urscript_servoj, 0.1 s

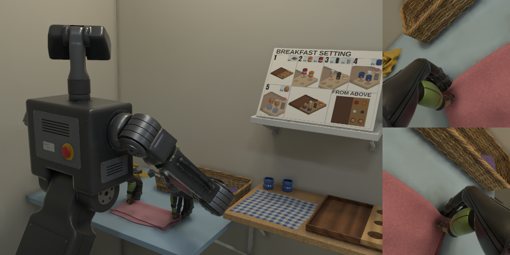R joints 40 28 -73 103 19 -78 70, 434 -67 17, -12 1 -99, 99 2 -12, 10, tips 14 31 125, 21 55 126, 4 57 126, -12 53 122, -28 58 110. L joints 63 45 -102 109 28 -63 86, 430 168 16, -13 0 -99, -99 -2 13, 14, tips 15 -29 125, 21 -59 125, 4 -57 126, -12 -60 121, -28 -58 109. Torso joints 474. Base. Camera -708 -872 707, 81 53 -23, 55 -83 2
servoj([0.7057, 0.4972, -1.2753, 1.8044, 0.3274, -1.3627, 1.2304]) # right
rq_move(227) # right
set_thumb([0.014, 0.031, 0.125]) # right
set_index([0.021, 0.055, 0.126]) # right
set_middle([0.004, 0.057, 0.126]) # right
set_ring([-0.012, 0.053, 0.122]) # right
set_little([-0.028, 0.058, 0.110]) # right
servoj([1.1011, 0.7884, -1.7790, 1.8992, 0.4915, -1.0960, 1.5031]) # left
rq_move(218) # left
set_thumb([0.015, -0.029, 0.125]) # left
set_index([0.021, -0.059, 0.125]) # left
set_middle([0.004, -0.057, 0.126]) # left
set_ring([-0.012, -0.060, 0.121]) # left
set_little([-0.028, -0.058, 0.109]) # left
set_torso([0.474])
set_base([0.000, 0.000, 0.0000])

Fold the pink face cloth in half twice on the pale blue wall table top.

servoj([0.7039, 0.4950, -1.2773, 1.7954, 0.3237, -1.3586, 1.2299]) # right
rq_move(255) # right
set_thumb([0.015, 0.032, 0.125]) # right
set_index([0.021, 0.047, 0.124]) # right
set_middle([0.004, 0.051, 0.125]) # right
set_ring([-0.012, 0.049, 0.121]) # right
set_little([-0.028, 0.052, 0.110]) # right
servoj([1.0965, 0.7858, -1.7808, 1.8922, 0.4873, -1.0930, 1.5042]) # left
rq_move(255) # left
set_thumb([0.015, -0.032, 0.124]) # left
set_index([0.021, -0.054, 0.125]) # left
set_middle([0.004, -0.052, 0.125]) # left
set_ring([-0.012, -0.056, 0.121]) # left
set_little([-0.027, -0.053, 0.109]) # left
set_base([0.000, 0.000, 0.0002])
